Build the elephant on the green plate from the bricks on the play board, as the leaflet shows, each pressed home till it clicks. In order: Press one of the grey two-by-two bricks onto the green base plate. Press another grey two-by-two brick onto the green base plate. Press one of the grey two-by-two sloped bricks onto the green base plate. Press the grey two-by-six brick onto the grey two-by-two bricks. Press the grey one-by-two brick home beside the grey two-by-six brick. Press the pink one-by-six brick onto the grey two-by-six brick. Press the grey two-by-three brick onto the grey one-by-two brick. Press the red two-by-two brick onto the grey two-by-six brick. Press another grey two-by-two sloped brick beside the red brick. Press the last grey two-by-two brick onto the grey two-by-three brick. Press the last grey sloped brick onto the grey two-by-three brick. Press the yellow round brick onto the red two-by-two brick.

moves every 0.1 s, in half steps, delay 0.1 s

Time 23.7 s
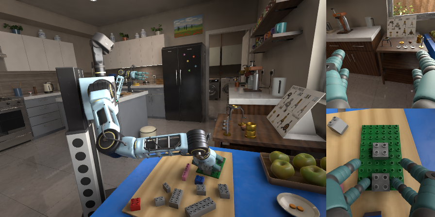C513 R542598394534575556586500448063t519460631i519539631m481527629r481472629e449561379 L456504605597519487484513402112t519566631i519434631m481434631r481566631e377562590

Rm500509502
R498492502
R493474511500496500500m500503500
R489458523500488500500t500508500i500492500m500495500r500505500
R479458543500474500500t500510500i500490500m500495500
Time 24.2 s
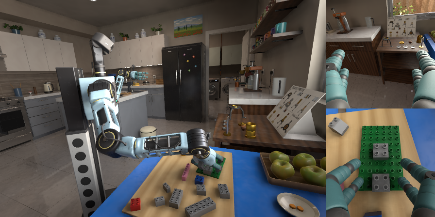C513 R542597395534575556586500449063t519460631i519540631m481539631r481461631e449560379 L456504605597519487484513402112t519566631i519434631m481434631r481566631e377562590

R473468560502462500500t500505500i500495500
R468480570502454500500t500504500i500495500m500495500r500505500
R466488574502450500500i500497500m500495500r500505500
R465494577502448500500t500501500i500498500m500498500r500501500
R463496579502446500500t500509498i500487497m500487497r500513498
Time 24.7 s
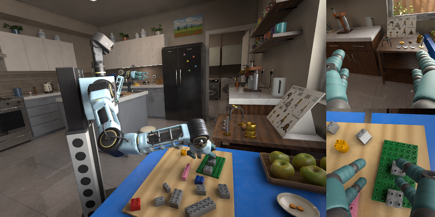C513 R537591406520575563596500471046t519469631i519531631m481533631r481467631e451559379 L456504605597519487484513402112t519566631i519434631m481434631r481566631e377562590

R463496579502446500500t500502500i500498500m500497500r500502500
R463496579502446500500t500499500i500501500m500499500
R463496579502448500500t500496501m500504501r500497501
R463496577502448502500
R463496577502448502500e535496522
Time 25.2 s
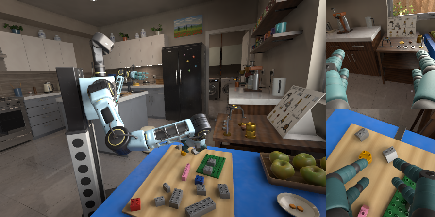C513 R529591422496575566600500507041t519471631i519528631m481528631r481471631e456560382 L456504605597519487484513402112t519566631i519434631m481434631r481566631e377562590

R463498577502448502500e537490520
R463498577502448500500e538484518
R463498577502448500500e540480518
R464498575502448500500e542476519
R464498573502450502500e543482527
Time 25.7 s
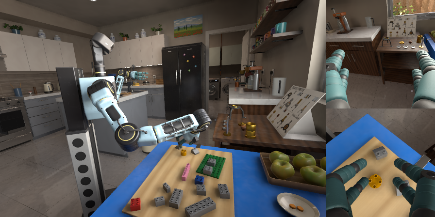C513 R521590438472574561591500542043t519470631i519530631m481529631r481470631e463558386 L456504605597519487484513402112t519566631i519434631m481434631r481566631e377562590

R467500566502454502500e542484529
R471504560502458502500e538488530
R477512547502468500500e529492527
R484516534502476500500e521496522
R490514519e512496513
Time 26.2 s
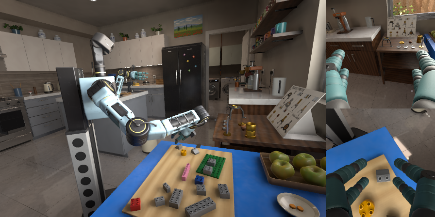C513 R515591450454573550574500568043t519470631i519530631m481529631r481470631e470555392 L456504605597519487484513402112t519566631i519434631m481434631r481566631e377562590

hold
R496502502500498500500
hold
hold
R498500498
hold
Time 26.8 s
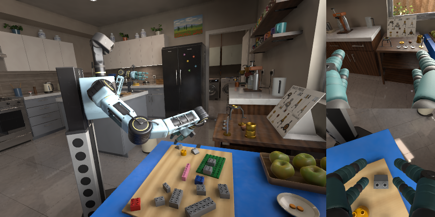C513 R514593453451573547569500572043t519470631i519530631m481529631r481470631e472554393 L456504605597519487484513402112t519566631i519434631m481434631r481566631e377562590

hold
hold
R498500498
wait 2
R500516498
R500530498t500505500i500495500m500495500r500505500
R500538498
R500536498t500505500m500495500r500505500
R500524498t500506500i500495500m500495500r500505500
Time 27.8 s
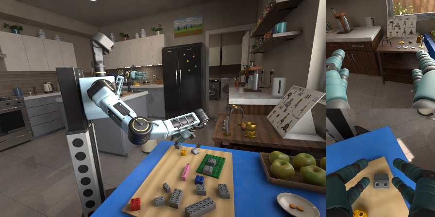C513 R514596453451573547569500572037t519474631i519527631m481527631r481473631e472555394 L456504605597519487484513402112t519566631i519434631m481434631r481566631e377562590

Ri500495500m500495500r500505500
R498504498t500503499i500496499m500495499r500505499
Rt500510496i500484495m500483494r500517494
Rt500501500i500499500m500498500r500502500
Rt500498501m500498500
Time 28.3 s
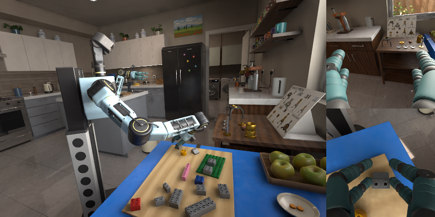C513 R514600453451573547569500572022t519481630i519519630m481522631r481478631e471556394 L456504605597519487484513402112t519566631i519434631m481434631r481566631e377562590

Rr500502500
Rm500497500
R500496498500502500500m500496500
R503476494500504500500
R511454489500508500500r500504500
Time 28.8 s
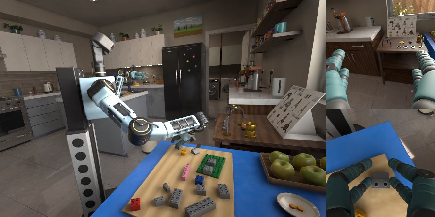C513 R514599453451573547569500572025t519479631i519520631m481523631r481478631e471556394 L456504605597519487484513402112t519566631i519434631m481434631r481566631e377562590

R524448477500520500500m500495499
R535456468500532500500t500501500r500503499
R544472459500544500500t500505498i500493498m500490497r500509497
R549484454502550500500t500511496i500484494m500481493r500518493
R553492452502552500500t500515494i500477491m500474489r500526489
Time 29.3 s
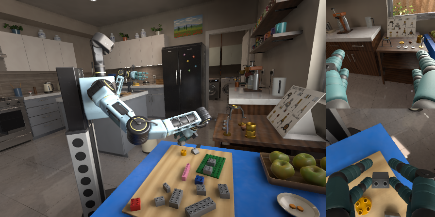C513 R519592448459573554580500560023t519481631i519520630m481522632r481478632e471553390 L456504605597519487484513402112t519566631i519434631m481434631r481566631e377562590

R553496452500552500500t500510496i500484493m500476490r500524490
R553496452500552500500t500492504i500511505m500498500r500503500
R553498452500552500500t500492505i500511506r500502500
R553498450500554498500t500495503i500506504m500494499r500506499
R553498450500554498500t500497501i500506502m500495499r500506499
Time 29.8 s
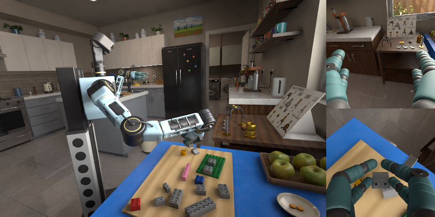C513 R531591439480573565596501529010t519485630i519511629m481522632r481478632e467552385 L456504605597519487484513402112t519566631i519434631m481434631r481566631e377562590

R553498450500554498500m500494499r500507499
R553498450500552500500m500493499r500508499
R553498452500552500500m500492498
R553498452500552498500t500501500i500499500m500494498r500505498
R553498452500552498500t500506498i500492497m500488496r500512496
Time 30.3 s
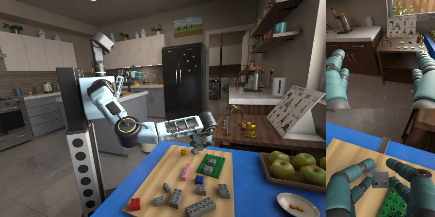C513 R542591430505573568600501492018t519482631i519517631m481522632r481478632e464551381 L456504605597519487484513402112t519566631i519434631m481434631r481566631e377562590

R551500452500552498500t500513495i500482492m500478491r500522491
R547504454500550498500t500518492i500474487m500469486r500531486
R542508459500544500500t500513494i500480490m500470486r500530486
R533518468500534498500t500492503i500512505m500495499r500506499
R524526477500524500500t500491503m500494499
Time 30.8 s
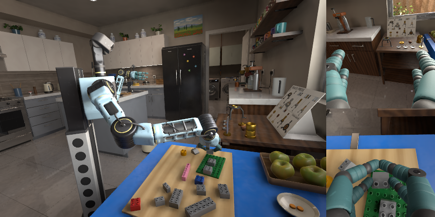C513 R553591420528573562591500459000t519493627i519503626m481521631r481479632e462551379 L456504605597519487484513402112t519566631i519434631m481434631r481566631e377562590

R513522486500516498500t500491503m500493499r500508499
Rt500496502m500491499r500509499
R502504498i500503501m500489498r500511498
Rm500488498
Rm500487497r500513497
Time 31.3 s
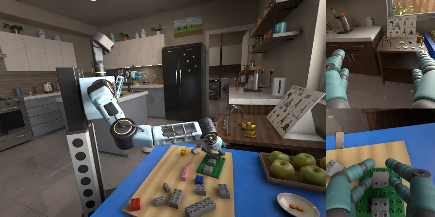C513 R556595417535573559586500449016t519483631i519515631m481522633r481478633e461552379 L456504605597519487484513402112t519566631i519434631m481434631r481566631e377562590

Rm500486496r500514496
Rm500485496r500515496
Rm500484495r500516495
R498498500m500483494r500517494
Rr500518494
Rm500482493r500518493
R498498500m500481493r500519493
Rm500480492r500520492
Rm500479492r500521492
R498498500m500478491r500522491
Rm500477491r500523491
R496500498m500477490r500524490
R496502496m500476490
R493506495m500475489r500525489
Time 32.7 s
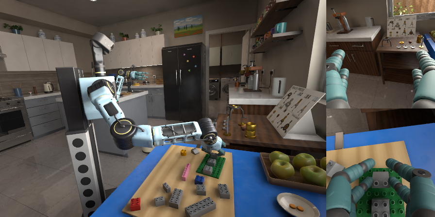C513 R556595418535573559586500449016t519484631i519516631m481521632r481479632e461552379 L456504605597519487484513402112t519566631i519434631m481434631r481566631e377562590

R496508496m500474489r500526489e500496496
R496508498m500473488r500527488
R498508498
R498510500m500472487r500528487
R498510500m500471487r500529486
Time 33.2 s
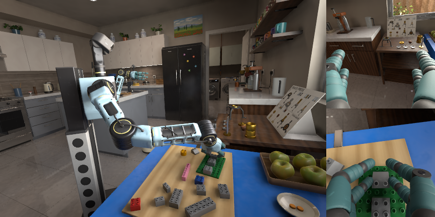C513 R556596417535573559586500449016t519484631i519516631m481521632r481479632e460551379 L456504605597519487484513402112t519566631i519434631m481434631r481566631e377562590

R500510502m500470486r500530486
R500514502r500530485
R500516502m500469485r500531485
R500520502m500468485r500532484
R500520502m500468484r500533484
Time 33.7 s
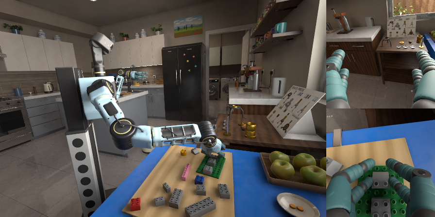C513 R556597417536573559586499449016t519484631i519516631m481521632r481479632e461552379 L456504605597518487484513402112t519566631i519434631m481434631r481566631e377562590

R500516502500500502500m500467484
Rm500466483r500534483
Rr500535483
Rm500465482r500535482
Rm500464482r500536482
Rm500463481r500537481
R500510500t500488500i500513500m500475486r500525486
R498502500t500476500i500524500m500487491r500513491
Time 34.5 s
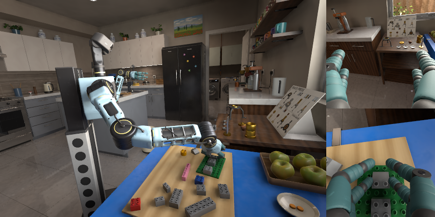C513 R556598417535573558586500449017t519483631i519516631m481520632r481479632e461552380 L456504605597518487484513402112t519566631i519434631m481434631r481566631e377562590

R498498500m500490493r500510493
Rm500493495r500506495
R498494498m500496497r500503497
Rm500500499r500500499
Rm500503500r500497500
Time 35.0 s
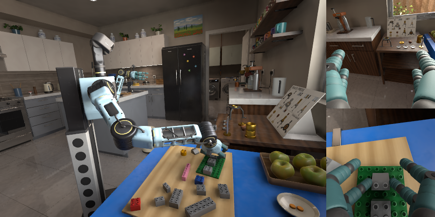C513 R556598417535573559586500449063t519460631i519539631m481522628r481478628e461552379 L456504605597519487484513402112t519566631i519434631m481434631r481566631e377562590

Rm500506501r500495501
Rm500509502r500492502
Rm500513503r500487503
Rm500513502r500487502
R498494496
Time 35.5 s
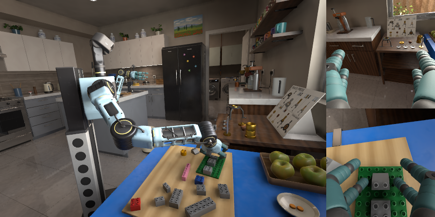C513 R556598417535573559586500449064t519460631i519540631m481532630r481468630e461552379 L456504605597519487484513402112t519566631i519434631m481434631r481566631e377562590

R492474485500502500500
R482456466500508500500t500507500i500495500m500495500r500505500
R466456433502516498500t500511500m500495500r500505500
R451466403504524498500t500506500i500495500m500495500
R440480382504530498500t500505500i500495500m500495500r500505500
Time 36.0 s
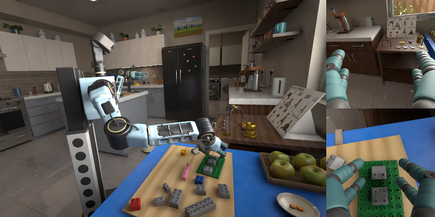C513 R553592410539573557583500444053t519467631i519536631m481535631r481465631e457549375 L456504605597519487484513402112t519566631i519434631m481434631r481566631e377562590

R435488375504532498500i500495500m500495500r500505500
R435492375502532498500i500495500
R437494372502534498500t500505499i500494499m500494499r500506499
R435494369502534498500t500510497i500486497m500486497r500514497
R432496363502536498500t500499500i500499500m500500501r500500501
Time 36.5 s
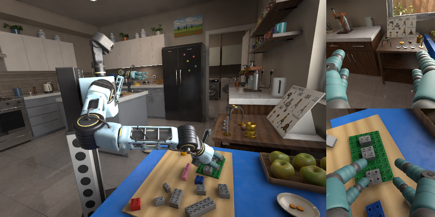C513 R542590386552570548568500427041t519472631i519529631m481528630r481472630e439541364 L456504605597519487484513402112t519566631i519434631m481434631r481566631e377562590

R432498361502536498500t500496501m500503501r500497501
R432500363502536498500
R437502374500534498500
R443506388500530498500
R454514413500524498500r500499500
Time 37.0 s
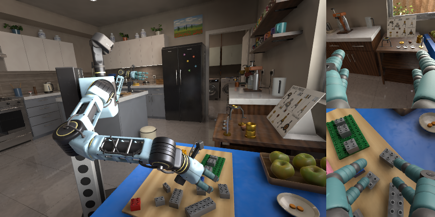C513 R530590359563569536549500413042t519470631i519529631m481529631r481471631e424546364 L456504605597519487484513402112t519566631i519434631m481434631r481566631e377562590

R464522436500518500500
R479518460
hold
R495504493500502500500
hold
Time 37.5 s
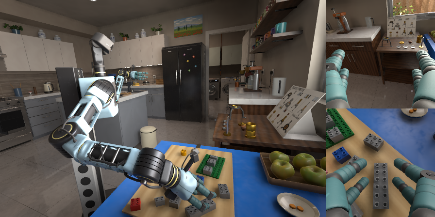C513 R524592349567568530541500409043t519470631i519529631m481529631r481471631e419549365 L456504605597519487484513402112t519566631i519434631m481434631r481566631e377562590

hold
R498502500
R498516500
R498530500500502500500t500506500i500495500m500495500r500505500e502504502
R498538500e502506504
R498536500m500495500r500505500
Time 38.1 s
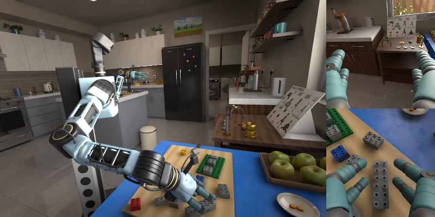C513 R524595348567568530541500409041t519471631i519528631m481528631r481471631e419549366 L456504605597519487484513402112t519566631i519434631m481434631r481566631e377562590

R498524500t500505500i500495500m500495500r500505500
R498514500t500502500i500499500m500499500r500501500
Rt500509497i500487496m500487496r500513496
Rt500517493i500476490m500475490r500525490
Rt500520491i500470486m500469485r500531485
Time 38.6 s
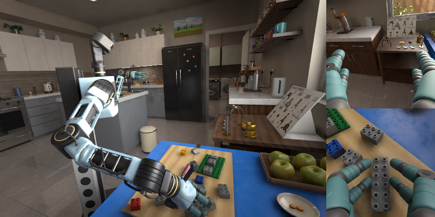C513 R524599348567568529540500408026t519479631i519521630m481522631r481477631e420550366 L456504605597519487484513402112t519566631i519434631m481434631r481566631e377562590

Rt500494502i500507503m500499501r500501501
Rm500500501
hold
R500496502m500498500
R503474508500498500500m500497500r500503500
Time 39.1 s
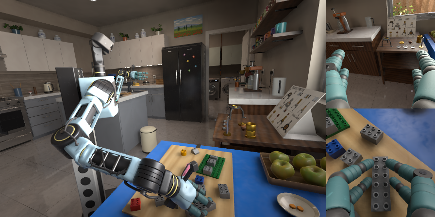C513 R524599348567568529540500408021t519481630i519517630m481523631r481477631e420550366 L456504605597519487484513402112t519566631i519434631m481434631r481566631e377562590

R508452517500496500500
R519442546500484500500r500504499
R533448579500472500500m500496499r500504499
R544460604500462500500r500505499
R552472617500458500500m500495499e553478488
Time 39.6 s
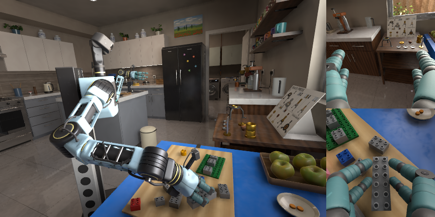C513 R527592354565568533546500411025t519479631i519520631m481523632r481478632e421548365 L456504605597519487484513402112t519566631i519434631m481434631r481566631e377562590

R553480625500456500500e563474489
R553484627502456500500m500495498e572472492
R553484627502456500500m500494498r500505498
R552486623502456500500r500506498
R547490611500460500500
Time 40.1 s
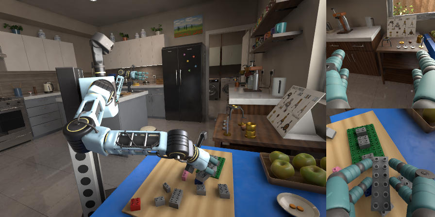C513 R537588380552568551570500428025t519479631i519521631m481522631r481478632e434543363 L456504605597519487484513402112t519566631i519434631m481434631r481566631e377562590

R541494596500466498500m500494498
R530508571500474498500r500507498
R522518550500482498500m500493498
R512520531
R506512515500494500500r500507498
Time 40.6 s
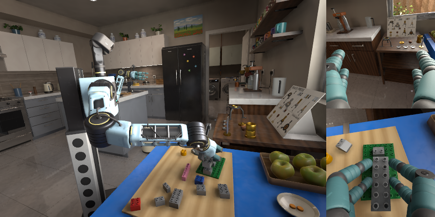C513 R545588398539569561584500446025t519479631i519521631m481522631r481478631e447542366 L456504605597519487484513402112t519566631i519434631m481434631r481566631e377562590

hold
R498500502m500492498r500508498
hold
hold
R498502498
R498506498m500491498r500509498
